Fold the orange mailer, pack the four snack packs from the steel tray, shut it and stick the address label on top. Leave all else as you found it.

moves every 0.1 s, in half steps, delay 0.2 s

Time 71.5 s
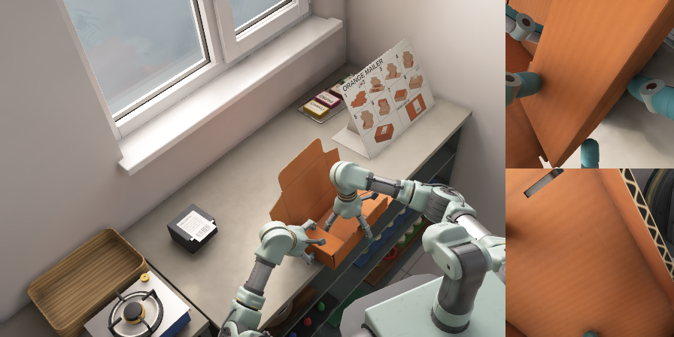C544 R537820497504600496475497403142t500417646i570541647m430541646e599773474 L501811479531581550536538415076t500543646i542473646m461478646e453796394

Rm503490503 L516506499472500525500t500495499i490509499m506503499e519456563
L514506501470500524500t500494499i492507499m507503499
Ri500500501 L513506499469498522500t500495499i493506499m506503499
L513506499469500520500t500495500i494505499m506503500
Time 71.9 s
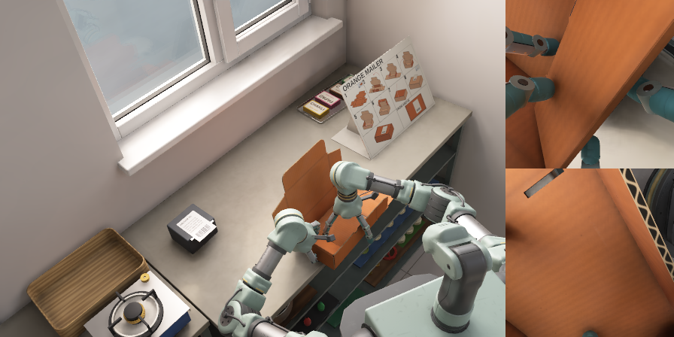C544 R537820497503600496475497403142t500417646i570541647m430541647e599773474 L503813479516592536531530410060t500538646i531481646m466481645e456786406

Rt500507503 L511508496467500520500t500496500i495504499m506502500
Rm502490502 L511510496468500518500t500496500i495504500m505502500
Ri497499501 L507510495468500514500t500495500i494504499m506503499
Ri496499501 L507510497471500510500t500495499i493505498m507503498
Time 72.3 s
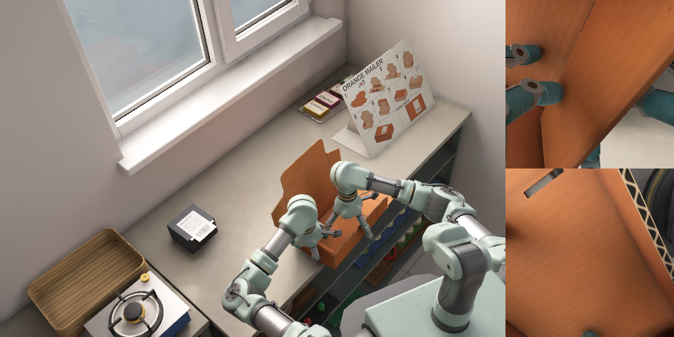C544 R537820497503600496475497403142t500417647i573542646m429541647e599773474 L505815478504598518529516406050t500533645i527483645m470484646e459777416

Ri496499501 L505512495476500505500t500494499i491507498m509503498
Rt500507502 L503514495483500503500i491509498m508503498
Ri498499501 L501516494488500499500t500495499i491510498m509502498
L500518492t500495498i489512496m509502498
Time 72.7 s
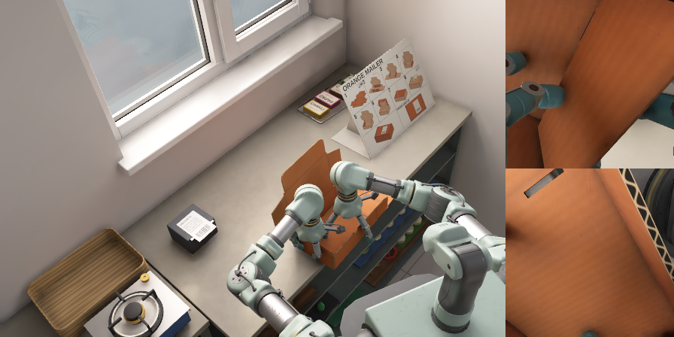C544 R537820497503600496475497403142t500417647i570541647m429540647e599773474 L505815477499600505529505404044t500529645i525482645m474486645e462772421

Ri499499500 L500518492494500499500t500494498i488513495
Rm503491502 L500520490t500494498i487514495m510501497
Ri500499500 L498520489t500494498i486515494m510501497
L499520487t500493498i485516494m511501497
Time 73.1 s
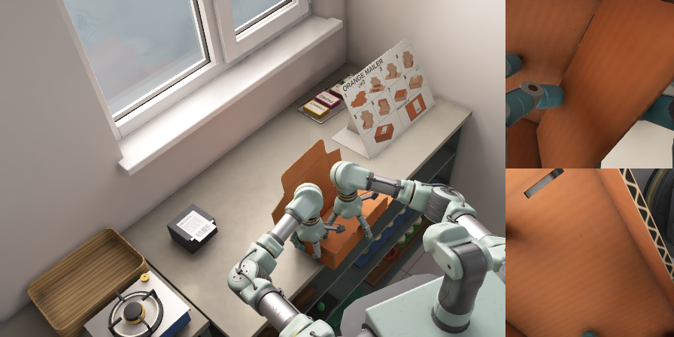C544 R537820497503600496476497403142t500417646i570541647m429540647e599773474 L505816477500600502529502404040t500527645i525482644m476488644e463771421

Rm503492502 L500520490t500492497i484513494m511505495
Ri500500501 L502522492t500492497i483514494m512505495
Lt500492497i483515493m512505495
L499522494t500492497i482516493
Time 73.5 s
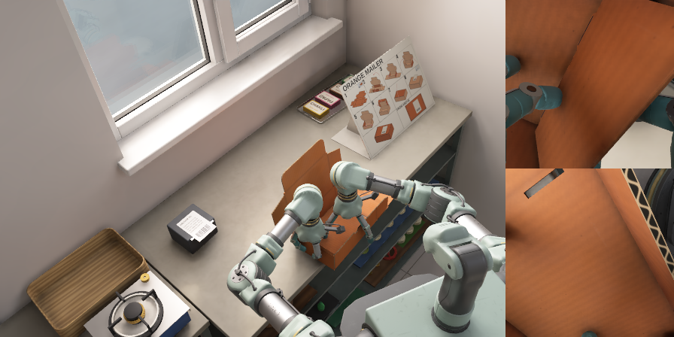C544 R537820497503600497476498403142t500417646i571541646m429541646e599773474 L505816476500600503529502404036t500524644i524480644m479491643e463771421

Lt500491496i481517492m512503495
Rm503492503 Lt500490496i480518492m512503495
Ri497499501 Li479518491m513503494
Lt500489495i478519490m513503494
Lt500488495i477519490m514503494
Ri498499501m503493502 Li476520489m514503493
